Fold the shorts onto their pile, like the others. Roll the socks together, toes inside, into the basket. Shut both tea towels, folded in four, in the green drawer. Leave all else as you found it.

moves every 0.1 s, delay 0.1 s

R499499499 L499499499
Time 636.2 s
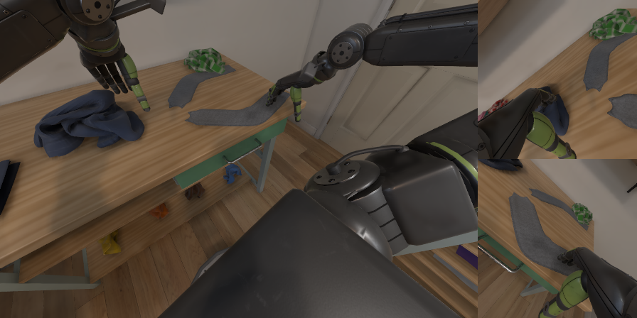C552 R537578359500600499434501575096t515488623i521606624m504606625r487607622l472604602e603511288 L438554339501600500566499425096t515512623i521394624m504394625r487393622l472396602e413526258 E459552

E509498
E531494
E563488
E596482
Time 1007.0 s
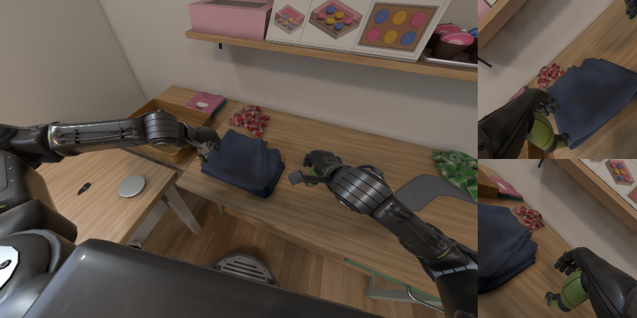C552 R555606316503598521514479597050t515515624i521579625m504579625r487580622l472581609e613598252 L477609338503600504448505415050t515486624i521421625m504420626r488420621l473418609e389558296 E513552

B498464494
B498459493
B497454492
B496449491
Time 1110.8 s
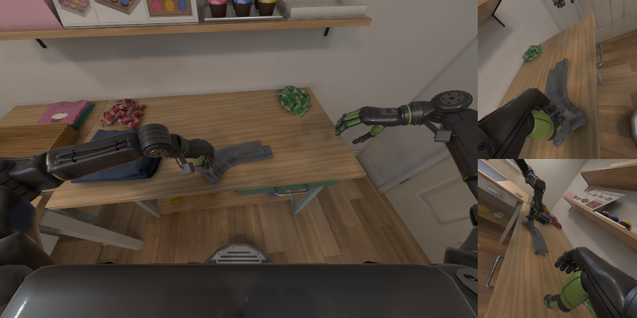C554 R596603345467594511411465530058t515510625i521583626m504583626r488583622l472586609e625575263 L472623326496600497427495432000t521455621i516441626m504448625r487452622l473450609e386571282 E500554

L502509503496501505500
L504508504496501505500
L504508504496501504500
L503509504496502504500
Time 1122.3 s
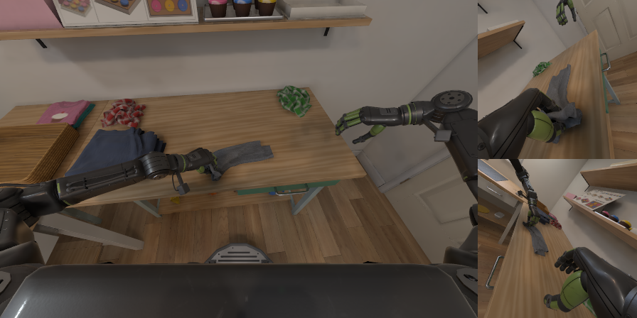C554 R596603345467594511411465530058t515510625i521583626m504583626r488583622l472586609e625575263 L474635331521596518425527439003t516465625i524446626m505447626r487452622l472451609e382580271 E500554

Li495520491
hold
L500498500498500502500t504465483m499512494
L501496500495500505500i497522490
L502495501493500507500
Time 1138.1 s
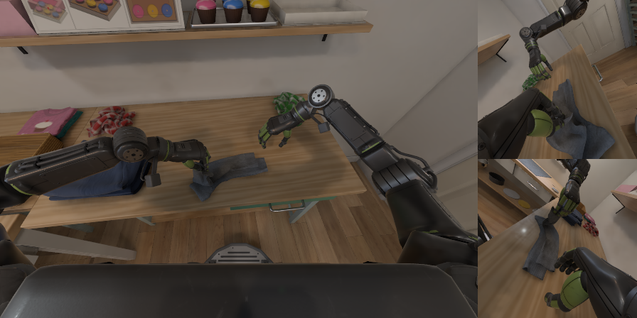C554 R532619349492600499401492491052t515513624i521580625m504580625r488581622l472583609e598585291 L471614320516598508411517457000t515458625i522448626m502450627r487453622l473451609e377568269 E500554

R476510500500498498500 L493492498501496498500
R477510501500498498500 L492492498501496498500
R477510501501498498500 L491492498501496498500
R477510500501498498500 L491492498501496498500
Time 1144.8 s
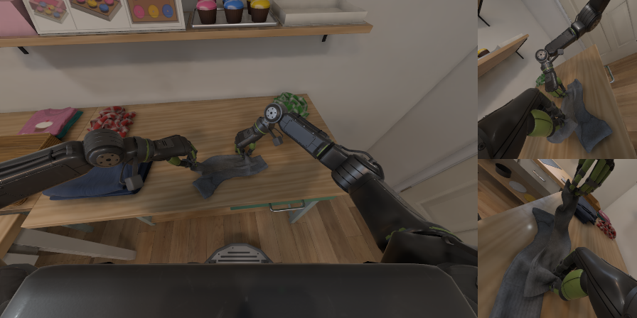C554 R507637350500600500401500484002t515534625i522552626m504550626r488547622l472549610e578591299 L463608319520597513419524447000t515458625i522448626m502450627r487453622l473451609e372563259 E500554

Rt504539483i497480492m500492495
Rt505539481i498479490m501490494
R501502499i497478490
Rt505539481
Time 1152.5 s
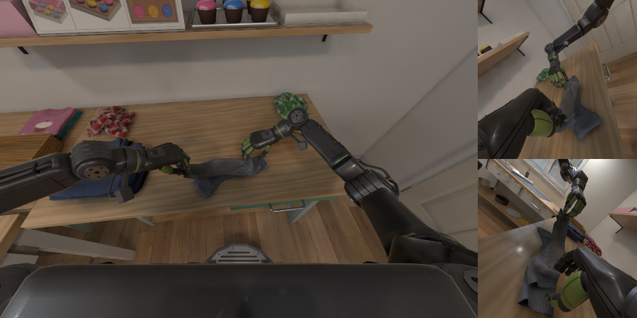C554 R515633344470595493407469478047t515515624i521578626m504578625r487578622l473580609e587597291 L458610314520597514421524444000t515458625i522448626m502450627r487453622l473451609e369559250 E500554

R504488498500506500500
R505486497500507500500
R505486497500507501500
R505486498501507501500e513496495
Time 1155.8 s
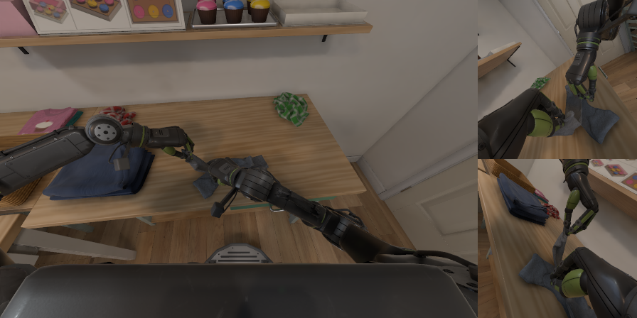C554 R481626313483597518434475570000t515542624i521551626m504550625r487551622l473553609e574619271 L459607328522597510410524464000t515458625i522448626m501450627r487453622l473451609e373564263 E500554

R483511504498504499500t500502499i500497499m500499500 L500498508500505500500
R485513507498502499500m500499500 L500499508500506501500
R486513507499502499500 L500499507500506500500
R491507503 L500499504
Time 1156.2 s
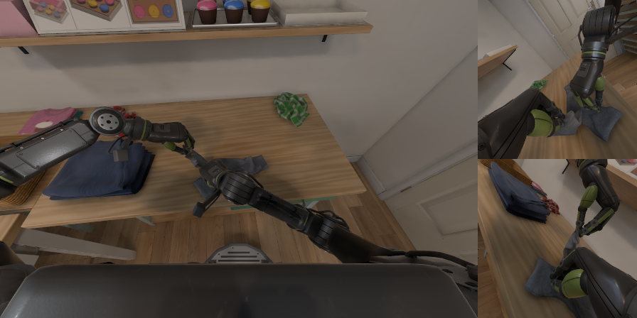C554 R474631315486598516438478575000t515541624i522551626m504550625r487551622l473553609e564621270 L458607331523597508407524471000t515458625i522448626m501450627r487453622l473451609e375566266 E500554

R498501500500500500500
hold
Rt501503499i499497499
R501499499
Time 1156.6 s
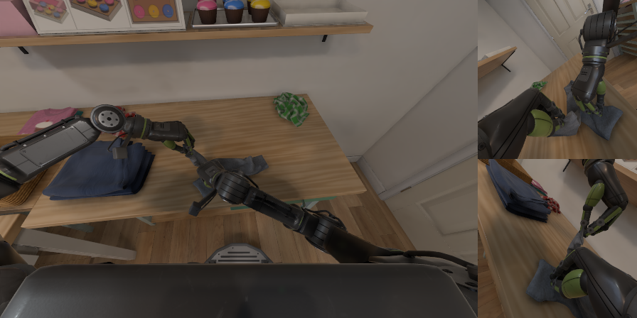C554 R472632315487598516438479575000t515541624i521551626m504550625r487551622l473553609e562621270 L458607332524597507407525472000t515458625i522448626m501450627r487453622l473451609e376567268 E500554

hold
hold
R501501500e501499503
R501504500e501499503
R501505500 Le499496500
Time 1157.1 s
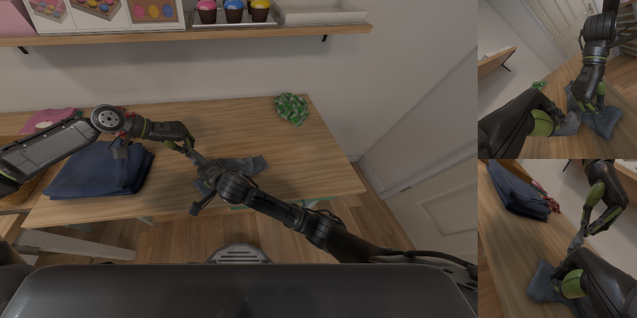C554 R472633315487598516438479576000t515541624i521551626m504550625r487551622l473553609e562621271 L458607332524597507407525472000t515458625i522448626m501450627r487453622l473451609e376566267 E500554

R501504500500500500500
R501505500
R501505500
Ri500495499r500495500l500496500
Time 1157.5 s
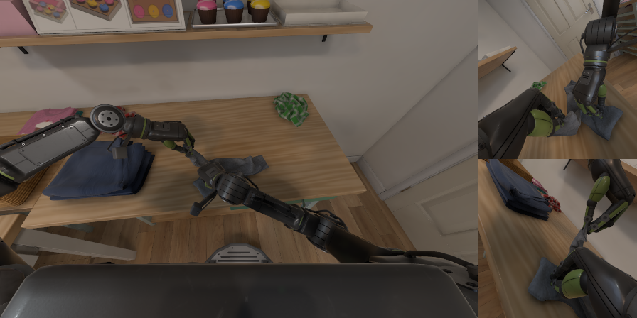C554 R472636316487598516438479576000t515541624i521551626m504550625r487551622l473553609e563621270 L458607332524597507407525472000t515458625i522448626m501450627r487453622l473451609e376565268 E500554

Rt502515494i499489495m500497498
Rt504527487i498482492m501493496
Rt505531484i498481491m501492496
hold
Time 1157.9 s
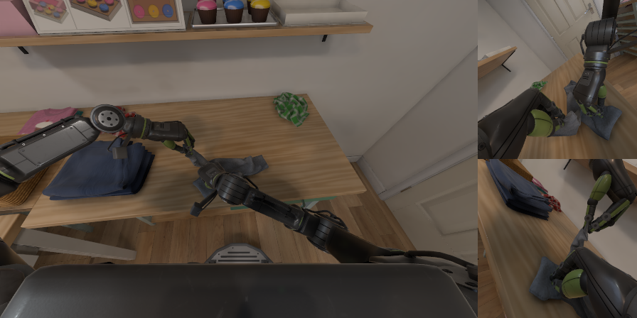C554 R472636316487598516438479576000t513544623i521548625m504549624r487547622l472549609e563621270 L458607332524597507407525472000t515458625i522448626m501450627r487453622l473451609e376565268 E500554

R500499499
R498499497
R496499496
R496499495
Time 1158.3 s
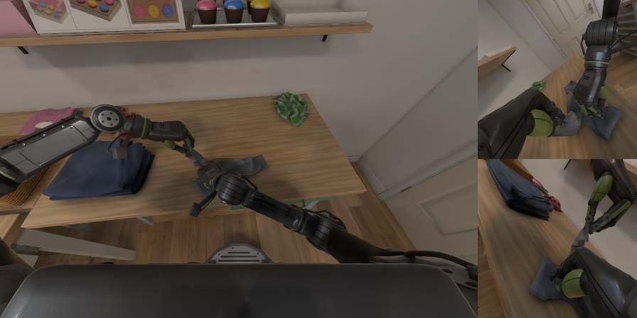C554 R471636315487598516438479576000t513545623i520549625m504549625r487547622l473549609e562621270 L458607332524597507407525472000t515458625i522448626m501450627r487453622l473451609e376565268 E500554

R496499495500501500500
R496499495
R496499495
R496499495
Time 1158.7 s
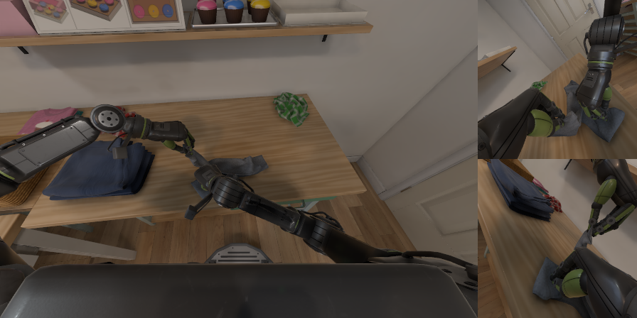C554 R469636314487598516439479576000t513545623i520549625m504549625r487547622l473549609e560622269 L458607332524597507407525472000t515458625i522448626m501450627r487453622l473451609e376565268 E500554

R496499495
hold
hold
hold
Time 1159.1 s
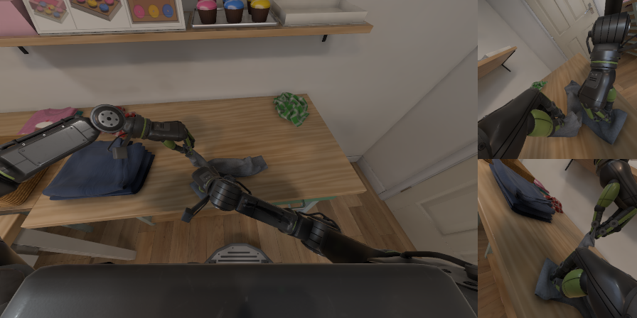C554 R468636312487598516439479576000t513545623i520549625m504549625r487547622l473549609e559622269 L458607332524597507407525472000t515458625i522448626m501450627r487453622l473451609e376565268 E500554

hold
R499499498
R497499496
R496499495
R496499495
R496499495
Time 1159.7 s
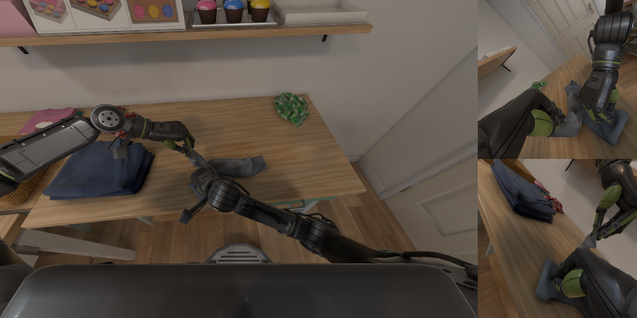C554 R467636311487598516439479576000t513545623i520549625m504549625r487547622l473549609e557623268 L458607332524597507407525472000t515458625i522448626m501450627r487453622l473451609e376565268 E500554

R497499496
R497499496
R496499495
R496499495500499500500
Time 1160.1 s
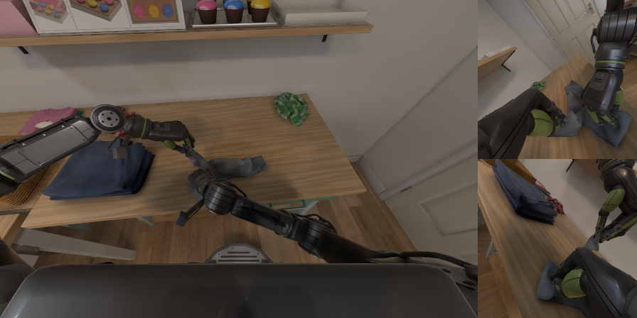C554 R464636310487598516439479576000t513545623i520549625m504549625r487547622l473549609e555623267 L458607332524597507407525472000t515458625i522448626m501450627r487453622l473451609e376565268 E500554

R497499495
hold
hold
hold
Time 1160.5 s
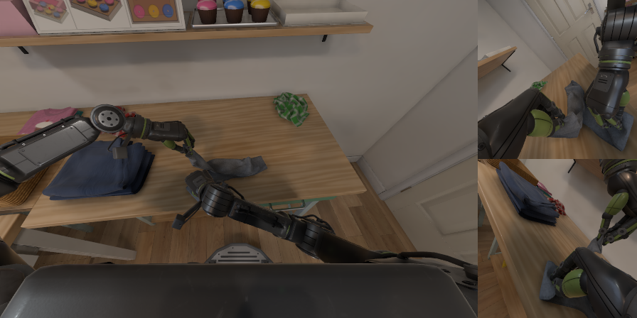C554 R463636308487598516438479576000t513545623i520549625m504549625r487547622l473549609e554623267 L458607332524597507407525472000t515458625i522448626m501450627r487453622l473451609e376565268 E500554

R500497499
R501490499t505521489i499487494m500497497r500504500l499504501
R501482500t503500498i501507501m500506499r499517502l497513502
R501479500t502476503i501525501m500524502r499527502l498526501
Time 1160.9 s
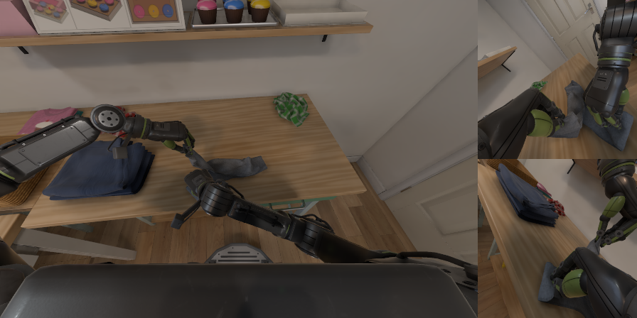C554 R463633308487598516438479576000t513545622i520551626m504550624r487549622l472551610e554623268 L458607332524597507407525472000t515458625i522448626m501450627r487453622l473451609e376565268 E500554

R504479500t502468503i501528500m499529503r500524500l501528499
R517482501500497500500t500473502i500522499m500520500r501514498
R530485502500494501500m500510499r501508498l502509498e528496509
R537487503501493501500r501506499e538495509
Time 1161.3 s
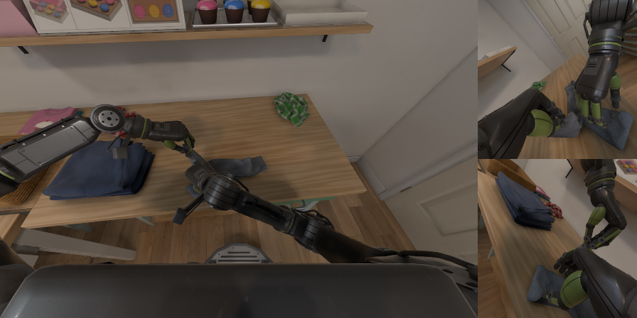C554 R468626309486598516436479574048t515516625i521579626m504578626r487576622l472581610e554621271 L458607332524597507407525472000t515458625i522448626m501450627r487453622l473451609e376565268 E500554

R538487504501492501500
R537487503501492501500r500502500
R536487503500492500500
R536486503500492500500
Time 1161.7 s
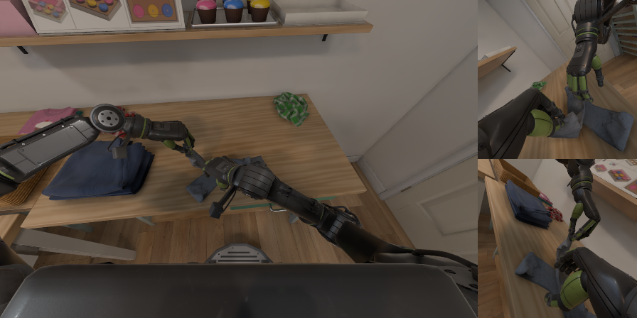C554 R483620311483597515428477565052t515513624i521580625m504581626r488581622l472582609e571618273 L458607332524597507407525472000t515458625i522448626m501450627r487453622l473451609e376565268 E500554

R537486503501492501500
R537487503501492501500
R537488503500493501500
R537490504500494501500
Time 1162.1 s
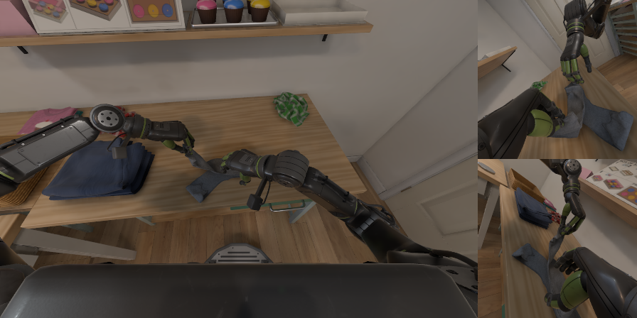C554 R499614312480597514421476556052t515513624i521580625m504581626r488581622l472582609e588612273 L458607332524597507407525472000t515458625i522448626m501450627r487453622l473451609e376565267 E500554

R536493505501494501500
R536495505501494501500
R537496505500494501500
R537496504500494501500
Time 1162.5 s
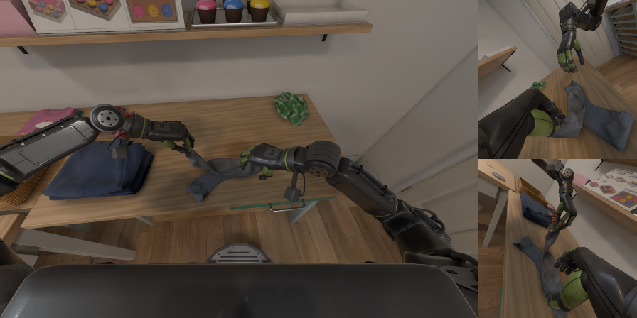C554 R514612315478597513416474548052t515513624i521580625m504581626r488581622l472582609e605603268 L458607332524597507407525472000t515458625i522448626m501450627r487453622l473451609e375565267 E500554

R537496504500494501500
R537496505500494501500
R536496505500495501500
R536495504500495501500
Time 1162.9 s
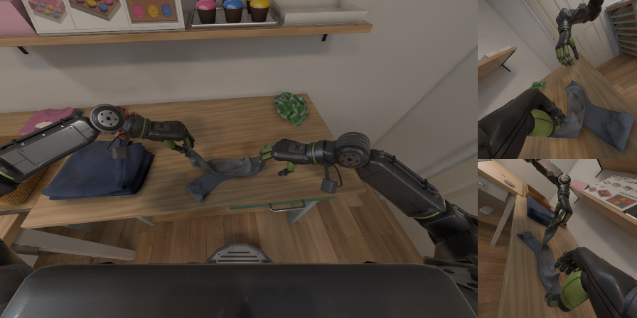C554 R530610317475596511413473541052t515513624i521580625m504581626r488581622l472582609e619592259 L458607332524597507407525472000t515458625i522448626m501450627r487453622l473451609e375565267 E500554

R536495504501494501500
R536495505501494501500
R535495504500494501500
R535495504500494501500
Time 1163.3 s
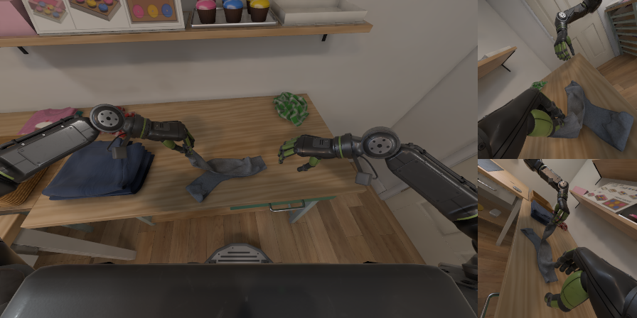C554 R545608320472596510411470533052t515513624i521580625m504581626r488581622l472582609e626582252 L458607332524597507407525472000t515458625i522448626m501450627r487453622l473451609e375565268 E500554

R533496504501495501500
R521497502500497501500
R507498500500498500500
hold
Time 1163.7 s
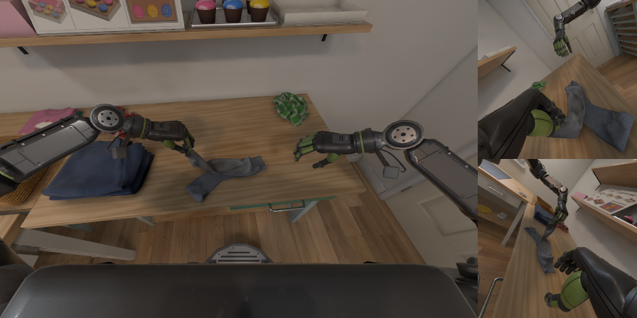C554 R556607321470595509409469528052t515513624i521580625m504581626r488581622l472582609e629578248 L458607332523597507407525472000t515458625i522448626m501450627r487453622l473451609e375565268 E500554

hold
hold
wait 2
R499500498
hold
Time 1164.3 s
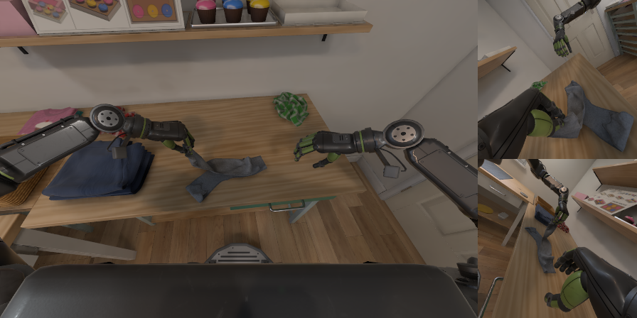C554 R556607321470595509409469527052t515513624i521580625m504581626r488581622l472582609e629578248 L458607332523597507407525472000t515458625i522448626m501450627r487453622l473451609e375565268 E500554

hold
hold
L499501493500497501500
L499502488500494500500
